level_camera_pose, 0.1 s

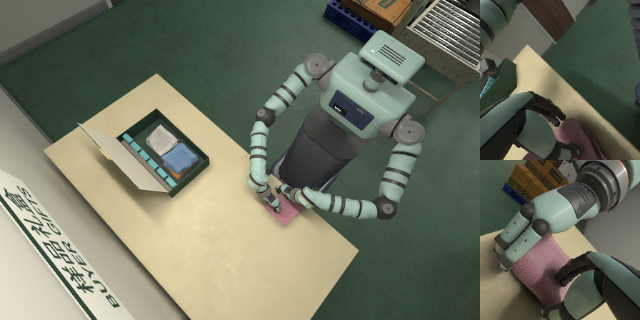R 239 1227 324, 5 100 -5, 72 -7 -69, 38, tips 12 14 104, 18 65 105, 3 65 105. L 301 1225 376, 5 100 -5, 72 -7 -69, 39, tips 13 -14 105, 18 -65 106, 3 -65 105. Base. Camera 1257, 7 91 41, 100 -7 0
R560807331505600495572493431038t500500500i500500500m500500500 L575806344505600495572493431039t500500500i500500500m500500500 B500500500

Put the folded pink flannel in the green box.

Rt500499500i500501500 Lm500499500
